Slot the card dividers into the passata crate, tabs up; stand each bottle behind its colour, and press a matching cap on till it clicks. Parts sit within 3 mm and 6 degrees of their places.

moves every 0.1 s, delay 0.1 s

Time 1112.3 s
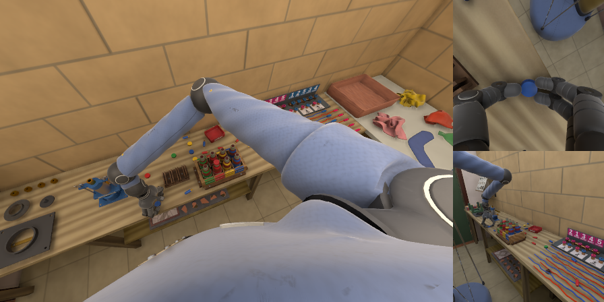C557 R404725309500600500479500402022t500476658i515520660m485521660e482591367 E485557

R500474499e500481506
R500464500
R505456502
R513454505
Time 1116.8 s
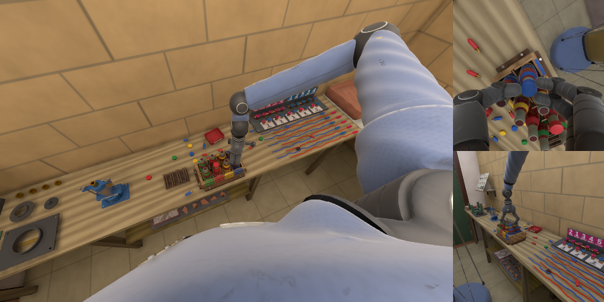C557 R511693366500600499479499402022t500476658i515520660m485521660e606559383 E485557

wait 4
R499500499
hold
hold
hold
Rt500502500i500497499m500497499
R499497498t500500501i500499500m500499500
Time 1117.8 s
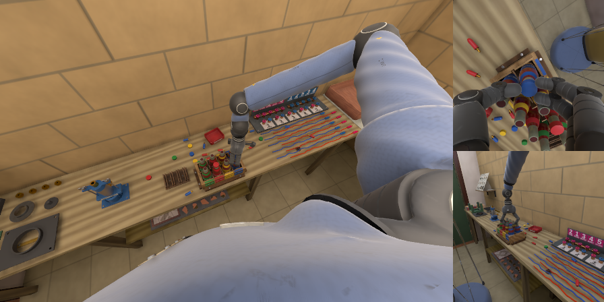C557 R511694366500600499479499402022t500476658i515520660m485521660e606559383 E485557

R499495498t500498500i500502500m500502500
R499493499t500497499i500503500m500503500e501494500
R500492499t500497499i500504500m500504500
R499491498i500504500m500504500
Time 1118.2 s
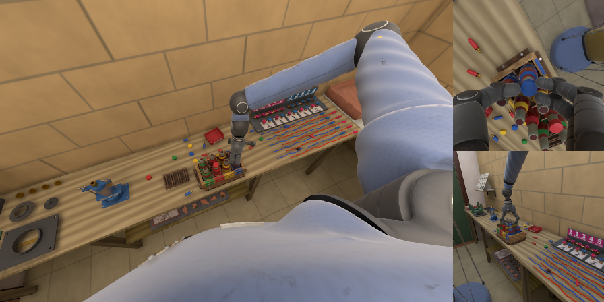C557 R510692366500600499479499402025t500474659i515522660m485522660e606557384 E485557

R499493499t500499500
hold
hold
hold
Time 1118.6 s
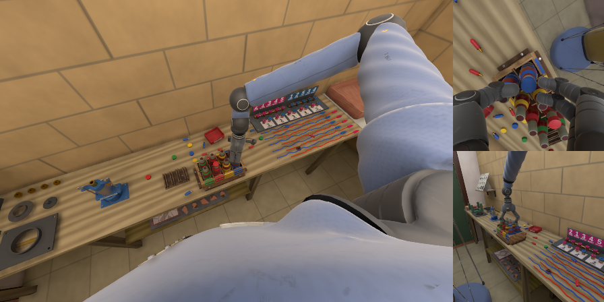C557 R511689366500600499479499402031t500472658i515526660m485526660e606554384 E485557

R499502498501500499500t500506501i500495500m500495500
R499502497
R499500497t500506500i500495500m500495500
Ri500495500m500495500
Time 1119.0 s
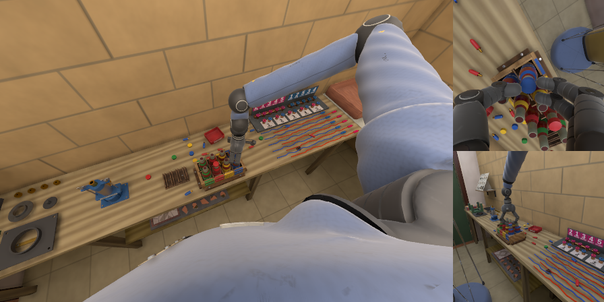C557 R510689366500600499479500402023t500477659i515522660m485522660e605555384 E485557

Rt500497500i500495500m500495500
Ri500495500m500495500
Rt500497500i500495500m500495500
R499499499i500495500m500495500
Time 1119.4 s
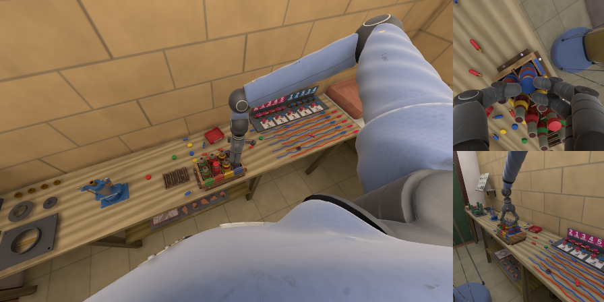C557 R510689365500600499479500402019t500475659i515516660m485517660e605555384 E485557

Ri500495500m500495500
Ri500495500m500495500
Ri500495500m500495500
Rt500503500i500499500m500499500
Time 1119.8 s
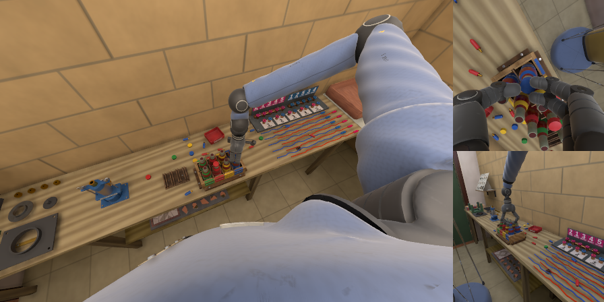C557 R510689365500600499479499402013t500475659i515510660m485511660e605555384 E485557

R499500498t500507498i500498498m500498498
Rt500506500i500498500m500497500
Rt500503500i500499500m500499500
R500500499t500503499i500498499m500498499
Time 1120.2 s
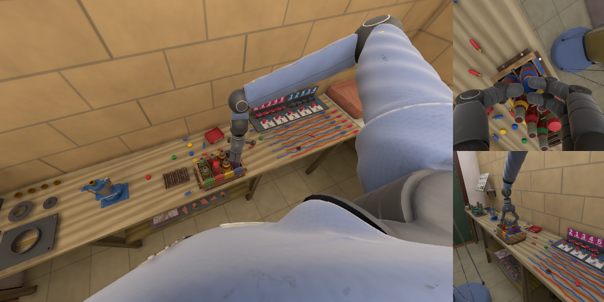C557 R510690365500600499479500402005t500480658i515508660m485508660e605555384 E485557

R500502499t500504499i500497499m500498499
hold
R499503498m500498500
R499505498
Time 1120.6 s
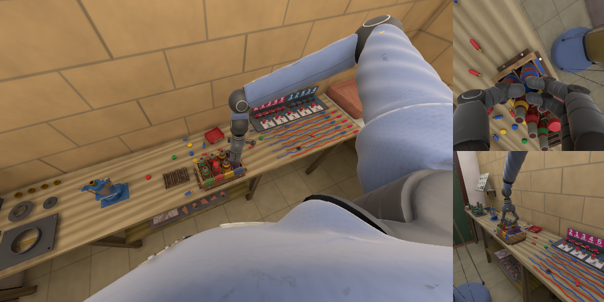C557 R510690366500600500479500402001t500483657i515506658m485506658e605555384 E485557

R500507498
R500508498t500503500i500499501m500499501
R500511498
R500513497
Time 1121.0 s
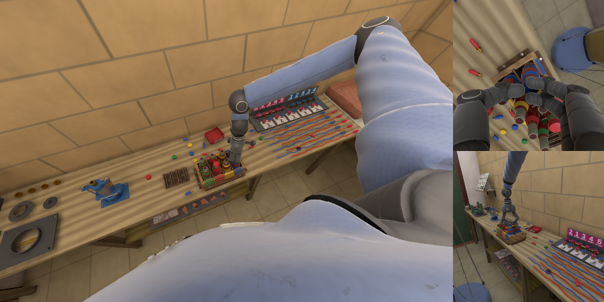C557 R510691366500600500479500402000t500482657i515505658m485505658e605556385 E485557

R500516497
R500517497
R500517497
R500516497
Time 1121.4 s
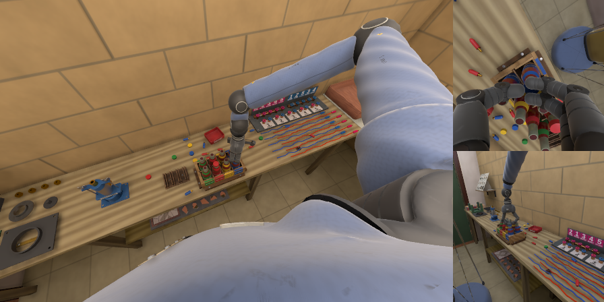C557 R510691367500600500479500402000t500482656i515503656m485504656e605557385 E485557

R500512497
R500508496
R500504496
R500502496
R500502496
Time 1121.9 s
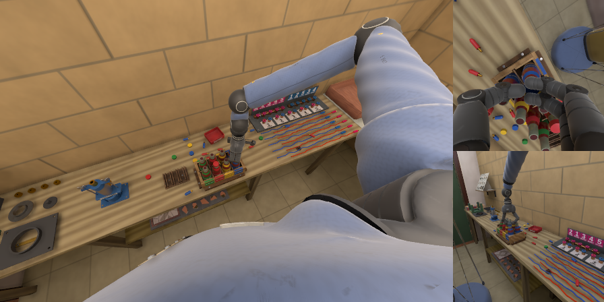C557 R510691367500600500479500402000t500484656i515503657m485503657e605556384 E485557

hold
hold
R500497496t500500501i500504502m500504502
R500490496t500493502i500514503m500513503e504493499
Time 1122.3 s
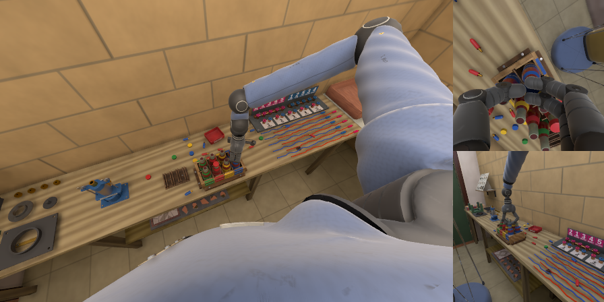C557 R510690366500600500479500402000t500484657i515503658m485503658e605556384 E485557

R501478500t500486502i500520502m500520502e507484498
R503470505500501500500t500484502i500520500m500520500e512479496
R511476515500503500500i500517500m500517500
R520488526500505500500
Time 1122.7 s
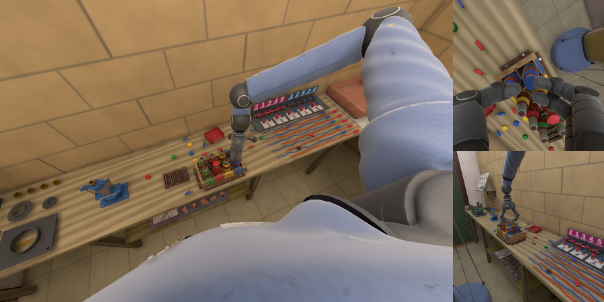C557 R512682367500600500479500402026t500472659i515521660m485521660e607550383 E485557

R528500535500506500500
R531505540500508500500
R531511540500509499500t500500499e525504487
R530517538501509499500e519505489
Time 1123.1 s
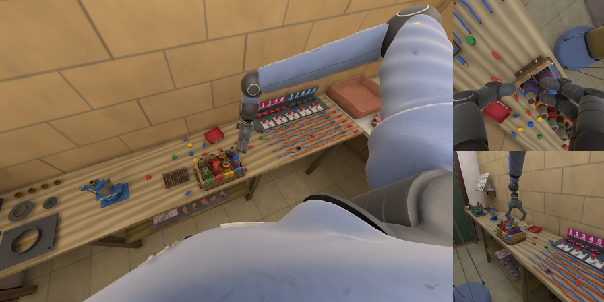C557 R522681381500600499470499405041t500467660i515531660m485531660e619548377 E485557

R529520538501510500500e517508490
R530522538501511500500e516511490
R531522538501511500500e512512492
R531520538501510500500
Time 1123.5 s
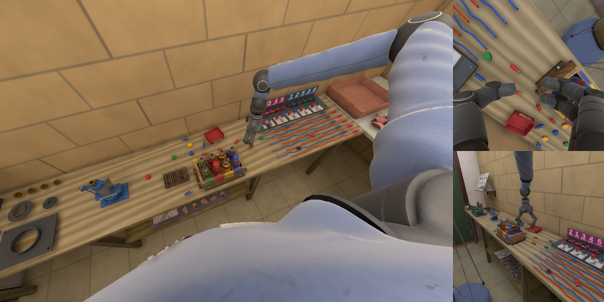C557 R535689398500600499456499410042t500467659i515531660m485531660e626551373 E485557

R530522538501510500500
R530522538501510499500
R529523537502509499500
R526524534502507500500
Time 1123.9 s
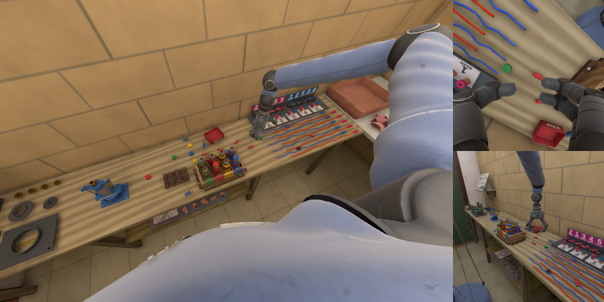C557 R548700415500600498443499418042t500467659i515531660m485531660e628556372 E485557

R520526525501505500500e495514502
R511526515501503500500e490515505
R504521505e492513504
R500513500
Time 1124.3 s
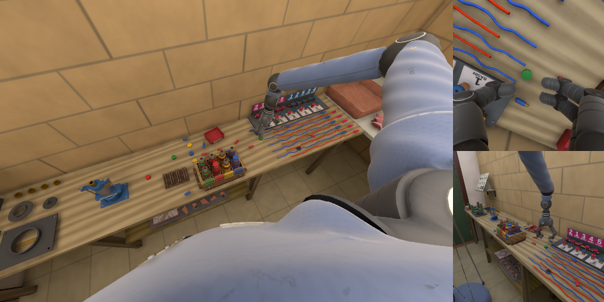C557 R556712427500600498437499423042t500467659i515531660m485531660e626562372 E485557

R499506498
hold
hold
hold
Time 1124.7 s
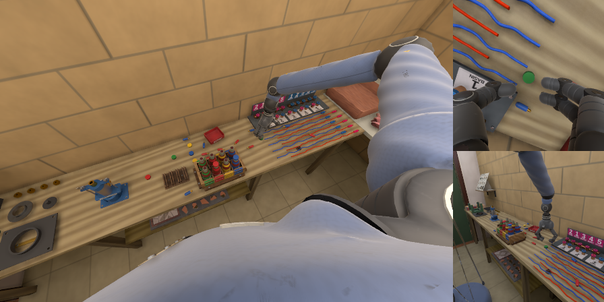C557 R557715427500600499437500423042t500467659i515531660m485531660e626563373 E485557

hold
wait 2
R499496499
R499495499
hold
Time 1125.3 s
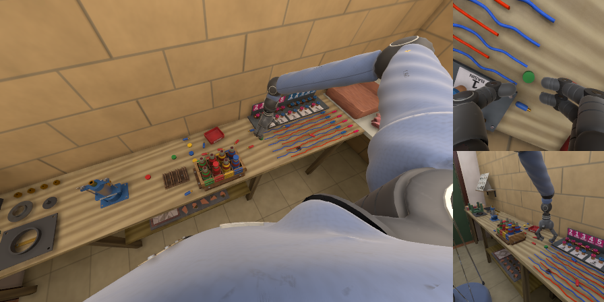C557 R557715427500600500437500423042t500467659i515531660m485531660e626563372 E485557

hold
R499504498
R499511498
R500521499
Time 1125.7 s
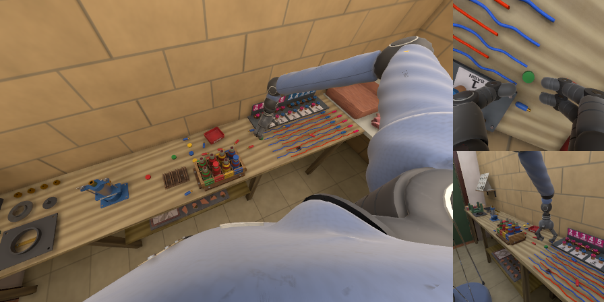C557 R557716427500600499437500423042t500467659i515531660m485531660e625563373 E485557

R500527500
R500526499
R499518499
R499511498
